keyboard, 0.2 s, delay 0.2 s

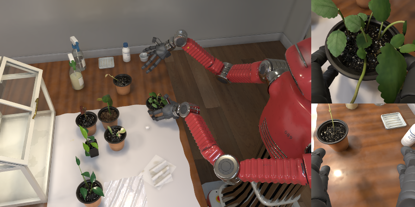R -48 1011 1267, -77 64 1, 1 0 100, 126, tips 19 -74 147, 18 74 147, -18 74 147, -18 -74 147. L 14 1109 990, -61 58 54, 67 0 75, 76, tips 18 48 147, 18 -45 147, -18 -39 147, -18 41 147. Camera 1158, 0 73 68, 100 0 0

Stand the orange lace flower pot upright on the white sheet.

L> z3 thumb 0 1 0 index 0 -1 0 middle 0 -1 0 ring 0 1 0
